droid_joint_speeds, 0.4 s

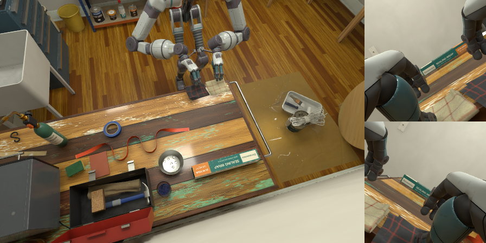R joints 28 39 -26 137 -14 -56 49, 615 -152 69, 59 7 -81, 80 9 59, 39, tips 22 28 153, 30 87 155, 6 88 155. L joints 42 27 -47 134 -27 -69 52, 613 8 68, 59 -8 -81, -80 9 -59, 42, tips 21 -27 153, 30 -89 155, 6 -89 154. Torso joints 388. Base. Camera 1421 -489 1192, -43 13 -90, 28 96 0

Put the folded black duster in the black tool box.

[-0.52, -0.21, 0.14, 0.00, -0.90, 0.57, 0.34, 0.59, 0.000, -0.005, 0.000, 0.000, 0.007, 0.000, 0.000, 0.006, 0.000, -0.34, 0.05, -0.10, 0.00, -0.87, 0.36, 0.39, 0.55, 0.000, 0.008, 0.000, 0.000, -0.006, 0.000, 0.001, -0.008, 0.000, -0.001, 0.000, 0.000, 0.000]
